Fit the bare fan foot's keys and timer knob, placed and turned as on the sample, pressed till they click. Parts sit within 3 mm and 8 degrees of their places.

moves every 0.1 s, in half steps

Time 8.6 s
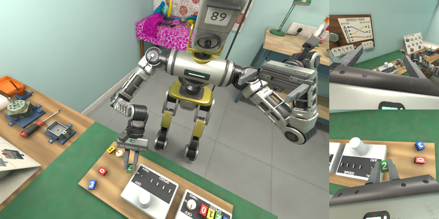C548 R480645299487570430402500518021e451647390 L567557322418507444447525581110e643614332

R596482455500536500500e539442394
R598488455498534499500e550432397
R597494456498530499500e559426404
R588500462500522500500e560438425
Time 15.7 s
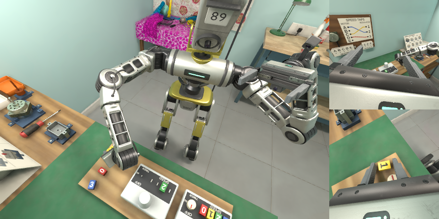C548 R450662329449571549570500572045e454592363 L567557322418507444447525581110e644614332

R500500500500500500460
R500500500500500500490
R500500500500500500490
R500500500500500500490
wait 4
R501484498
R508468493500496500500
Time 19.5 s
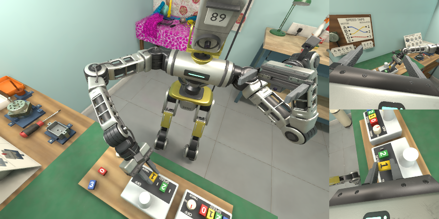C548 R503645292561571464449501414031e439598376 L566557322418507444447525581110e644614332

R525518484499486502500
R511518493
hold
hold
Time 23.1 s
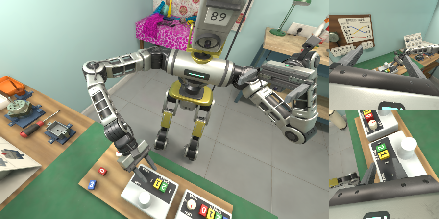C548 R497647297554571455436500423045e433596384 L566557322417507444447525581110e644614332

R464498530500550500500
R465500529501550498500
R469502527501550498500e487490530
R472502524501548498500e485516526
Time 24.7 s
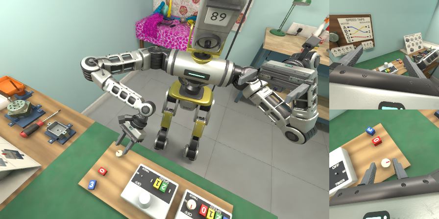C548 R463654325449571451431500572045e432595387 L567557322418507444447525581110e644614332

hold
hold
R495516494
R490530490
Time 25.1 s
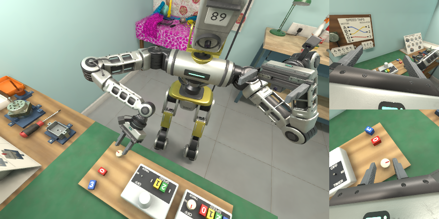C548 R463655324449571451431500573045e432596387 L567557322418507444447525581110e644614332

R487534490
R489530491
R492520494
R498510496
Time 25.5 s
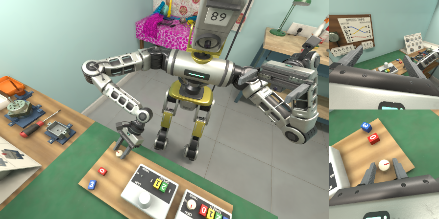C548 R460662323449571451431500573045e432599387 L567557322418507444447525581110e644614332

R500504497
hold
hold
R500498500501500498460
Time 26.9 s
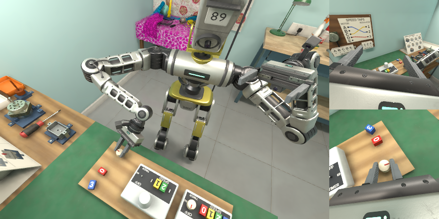C548 R462657321452571449427500569030e431597388 L567557322418507444447525581110e644614332

R533456470500446500500
R537466468500430500500
R539474467500422500500
R539478467498420499500
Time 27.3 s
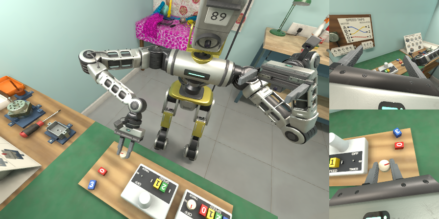C548 R470649314481572433404500527030e427592397 L566557322418507444447525581110e644614332

R537482468500422500500e488484539
R535486471500424500500e497474520
R531488473500434500500e503472502
R527490475498444499500e506474492
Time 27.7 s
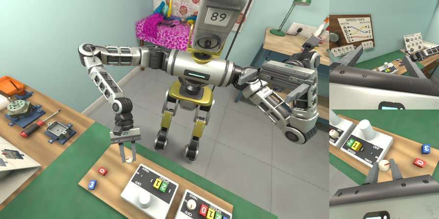C548 R477645308519572433404500473030e426588402 L567557322418507444447525581110e644614332

R524492478498448499500e508484483
R526494477500450500500e506512476
R530494475500448500500e507540465
R535498474500448500500e510556457
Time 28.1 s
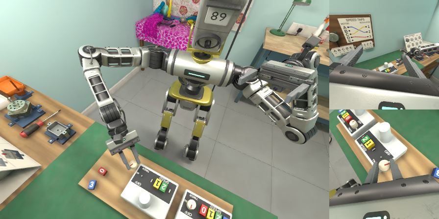C548 R483644303543571445421500439030e428590396 L567557322418507444447525581110e644614332

R538502471498452499500e518550451
R538510471497460500500e524538446
R529516479499476502500
R516520489
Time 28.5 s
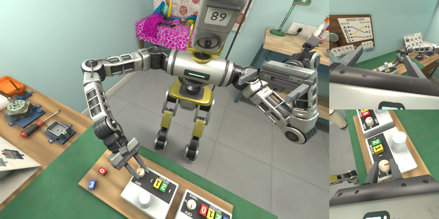C548 R490646297557571459441500419030e432598386 L567557322418507444447525581110e644614332

R505514496
R500506500500500500500
hold
hold
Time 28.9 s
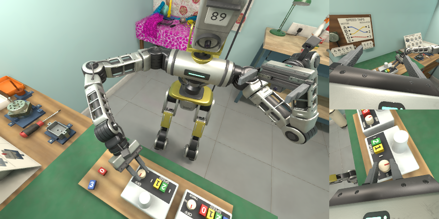C548 R491647297557571459441500419030e433599386 L567557322418507444447525581110e644614332

R498510499
R498518499
R500518500
R500514500
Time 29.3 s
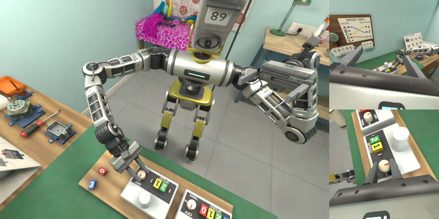C548 R491650297557571459441500419030e433600385 L567557322418507444447525581110e644614332

R500514500
R500518500
R500522500
R500524500
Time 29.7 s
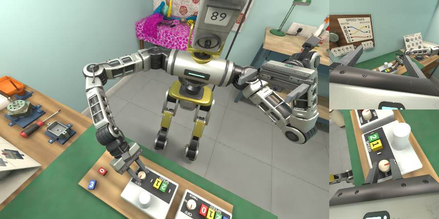C548 R491653296557571458441500419030e433602385 L567557323418507444447525581110e644614332

R500532500
R500538500
hold
hold
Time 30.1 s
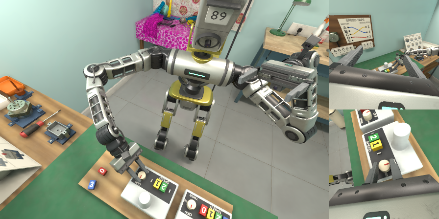C548 R491653297558569457441499419030e433603386 L567557323418507444447526581110e644614332

R500524500
R500510500
R500502500
R500496500
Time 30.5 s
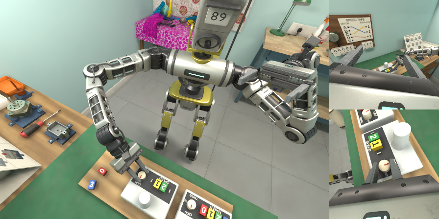C548 R491653297557571458441500419030e433602385 L567557322418507444447525581110e644614332

R500494500
hold
hold
R500498500
R500500500501500498510
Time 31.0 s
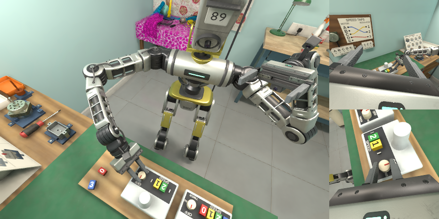C548 R491653297557571459441500419030e433602385 L567557322418507444447525581110e644614332

hold
hold
R499504502
R499500502
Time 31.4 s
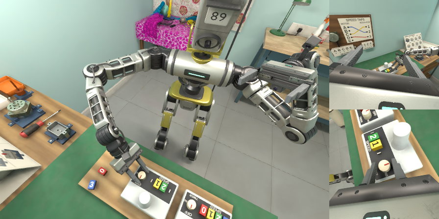C548 R491653297557571459441500419040e433602385 L567557322418507444447525581110e644614332

R497488500
R490474503500502500504
R469470507500514500500
R447474512500528500500
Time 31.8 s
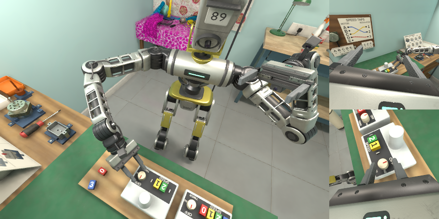C548 R486648297554571455435500424044e431600388 L567557322418507444447525581110e644614332

R439486513499546502500
R439494513499558502500
R445498513498562499500
R450500512500560497500
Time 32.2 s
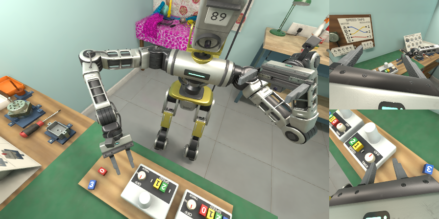C548 R473647300530571436410500457044e427594398 L567557322418507444447525581110e644614332

R453504512500562497500e490514525
R447506512500570500500e492528517
R437508512500576500500
R436508511497576500500
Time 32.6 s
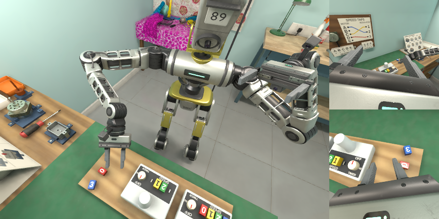C548 R461648303495570429400500507044e425597402 L567557322417507444447525581110e644614332

R437512512497572500500
R443518511497560500500
R451522510499544502500
R469524507500524500500
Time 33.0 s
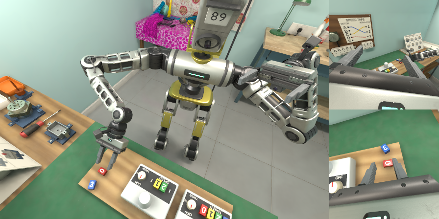C548 R450652306467569436411500545044e426600399 L567557322418507444447525581110e644614332

R485520503500510500500
R493512502
R500504500
hold
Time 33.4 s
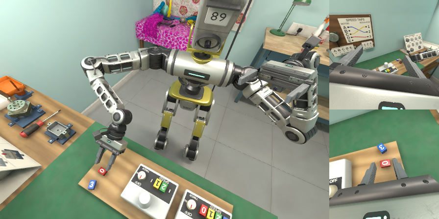C548 R449654306466569437412500547044e426601398 L567557322418507444447525581110e644614332

hold
R495516494
R493530487
R494534485500498500500e505504486
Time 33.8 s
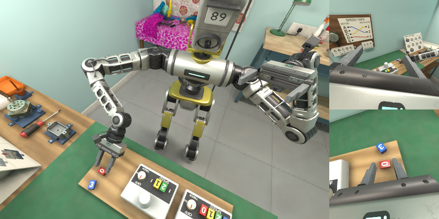C548 R448658304466569437412500547044e427603397 L567557322418507444447525581110e644614332

R494530488e505502486
R495518491e503504492
R496510495e502508497
R500504497
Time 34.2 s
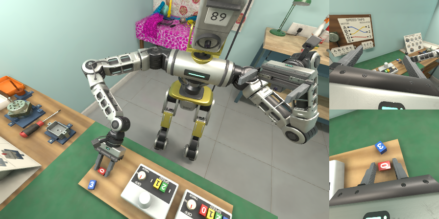C548 R447662302466569436412500547044e428604395 L567557322418507444447525581110e644614332

hold
hold
R500500500500500500460
R500500500500500500460
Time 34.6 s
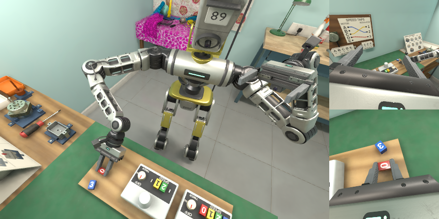C548 R447662302466569436412500547031e428604395 L567557322418507444447525581110e644614332

R500500500500500500469
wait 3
R502486501
R507470501500498500500
R526454495500486500500
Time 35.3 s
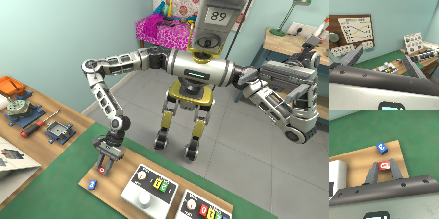C548 R447660302466569436411500546031e428603396 L567557322418507444447525581110e644614332

R549446490500472500500
R564454486501452498500
R569466486500438500500e493476515 Le498500499
R571474487500430500500
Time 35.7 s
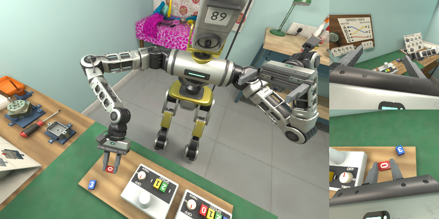C548 R460650300489570429401500515031e427598398 L567557322418507444447525581110e644614332

R570480488501428498500
R561484489500430500500
R554486489500436500500e507480485
R554488489500440500500e510486477
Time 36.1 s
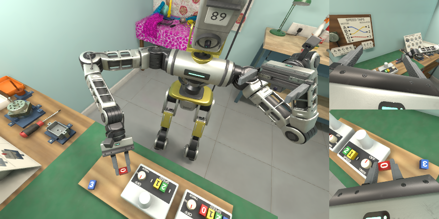C548 R474646297526570433407500464031e427594397 L566557322418507444447525581110e644614332

R556490490500440500500e512508471
R559494490500438500500e516532459
R567492489498436499500
R575496488498436499500
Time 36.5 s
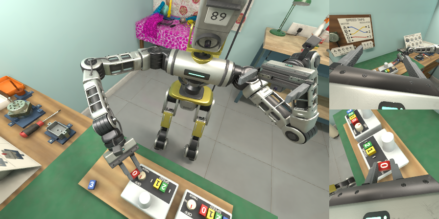C548 R485644295550570448428500431031e431598388 L567557322418507444447525581110e644614332

R574504489498450499500
R564512489500466500500
R541518493499484502500
R518520499
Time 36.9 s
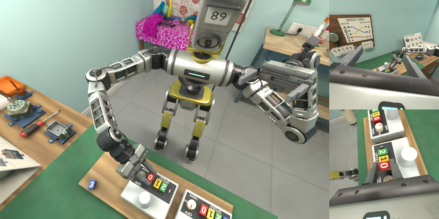C548 R500646293564569467454500411031e438603378 L567557322418507444447525581110e644614332

R504512501
R500504500500500500500
hold
hold
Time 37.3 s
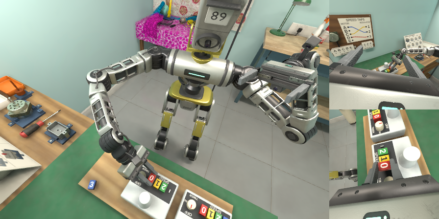C548 R501648293564569467454500411031e438604377 L567557322418507444447525581110e644614332

R500508500
R501516498
R501518498
R500516500
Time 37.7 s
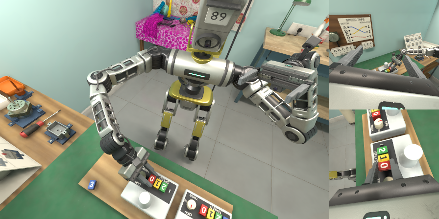C548 R501650292564569467454500411031e439605377 L567557322418507444447525581110e644614332

R500516500
R498516499
R500520500
R500522500
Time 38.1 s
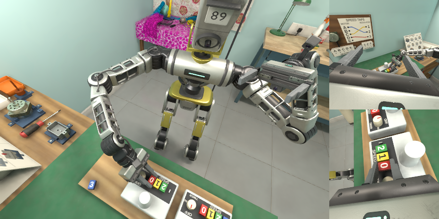C548 R501653292564569466454499411031e439607377 L567557323418507444447525581110e644614332

R499528502
R499534502
hold
R500532500
R500520500
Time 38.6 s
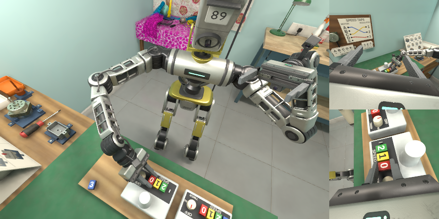C548 R501653292565568466454499411031e439607377 L567557323418507444447526581110e644614332

R500510500
R500502500
R500494500
hold
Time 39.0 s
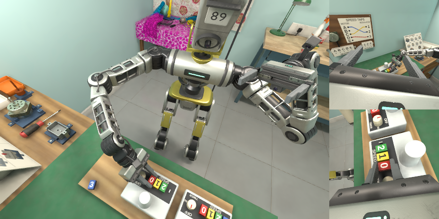C548 R501653292564569467454500411031e439607377 L567557322418507444447525581110e644614332

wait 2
R500496500
R500500500500498500510
R500500500500498500509
hold
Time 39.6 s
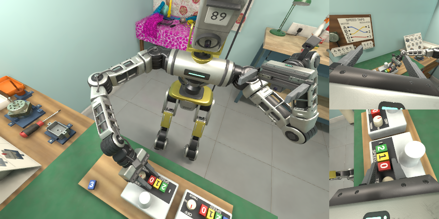C548 R501653292565569467455500411040e439607377 L567557322418507444447525581110e644614332

R499504502502500501500
R499500502
R494486501
R484474501500504500505
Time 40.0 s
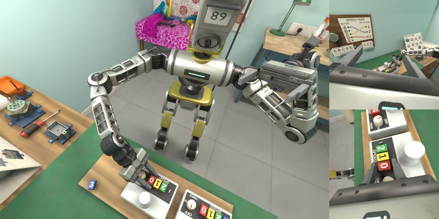C548 R501652292564569467455500411040e439606377 L567557322418507444447525581110e644614332

R460472499500520500500
R440478499502540501500e469464537
R440486499503554502500e469452540
R448492498504562505500e480444532
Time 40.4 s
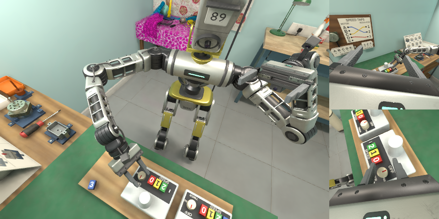C548 R490647292553570453433500426045e433599384 L566557322417507444447525581110e644614332

R456496498503564502500e489440524
R460500499503560500500e496450515
R464500500504556501500e499482504
R464500500504560501500e498516499
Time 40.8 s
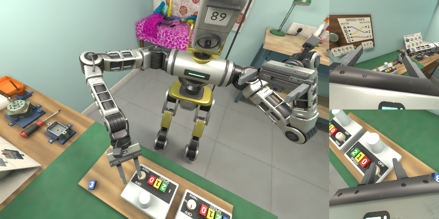C548 R481646292526573437408500462045e432590388 L567557322418507444447525581110e644614332

R458502498504574501500e503526490 Le495502496
R450502496504584501500
R450500496503588500500
R450500496504590498500
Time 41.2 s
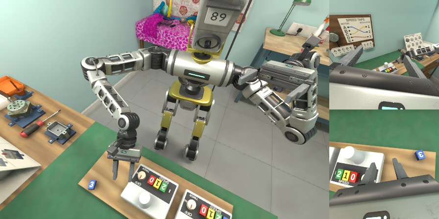C548 R471647292487575435402500520045e434594383 L567557322418507444447525581110e644614332

R451504498504590498500
R451508498505588496500e548500441
R450508499505588496500e551500444
R447506500504586498500e556504444
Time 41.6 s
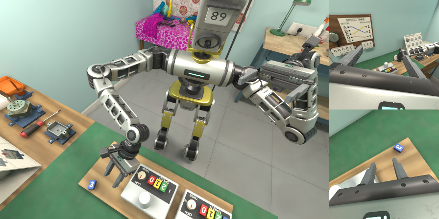C548 R460648291452578459435500576045e444594371 L567557322418507444447525581110e644614332

R446510501502584497500e558506449
R444514500501580496500e555506459
R446514498501568496500e550514465
R450516499501550498500
